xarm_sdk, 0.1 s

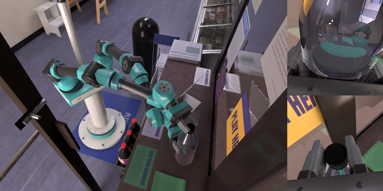R 984 -2 1202, 97 -14 -21, -15 -99 -4, 34. L 1002 -3 1059, 93 -37 8, -36 -93 -6, 79. Camera 1132 -396 1801, -49 46 -74, 67 74 1
right.set_servo_cartesian([983.6, -2.1, 1201.5, -169.9, -77.6, -18.5])
right.set_gripper_position(306)
left.set_servo_cartesian([1001.9, -2.8, 1059.0, -34.3, -84.2, -167.2])
left.set_gripper_position(718)

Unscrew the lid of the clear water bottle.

right.set_servo_cartesian([984.8, -1.6, 1202.4, -174.5, -78.2, -3.0])
right.set_gripper_position(9)
left.set_servo_cartesian([1001.5, -3.1, 1060.2, -35.8, -83.8, -166.1])
left.set_gripper_position(630)
